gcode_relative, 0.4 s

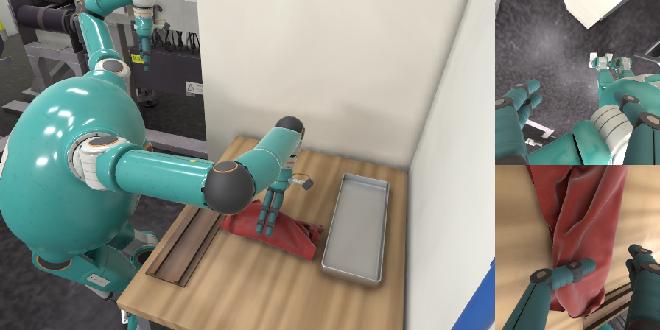R 453 -318 898, -24 -33 -91, -53 -74 41, 48, tips 0 14 129, 12 80 144, -12 79 144. L 197 327 1101, -10 -1 -99, -1 -100 1, 106, tips 0 62 145, 12 -61 146, -12 -61 146. Base. Camera 209 -950 1583, 21 77 -60, 97 -26 1

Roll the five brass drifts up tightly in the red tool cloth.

T1 G91 G1 X0.2 Y0.0 Z-8.7 A0.0 B0.0 C0.0 S47.9
T2 G91 G1 X0.0 Y0.0 Z0.0 A0.0 B0.0 C0.0 S106.9
